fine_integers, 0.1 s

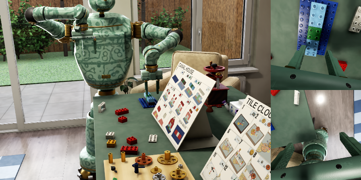R 450 -119 300, 0 0 -100, 0 -100 0, 110. L 560 234 76, 1 0 -100, 1 100 0, 48. Base. Camera 2179 -53 560, -95 12 -27, 13 99 -4
45048,-11928,29969,-31413,2,31,11000,56038,23362,7587,195,31364,-44,4841,0,0,0

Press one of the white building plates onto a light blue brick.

45040,-11887,29973,-31419,2,17,11000,54582,26800,8700,2195,31327,-3,4841,5,15,-2
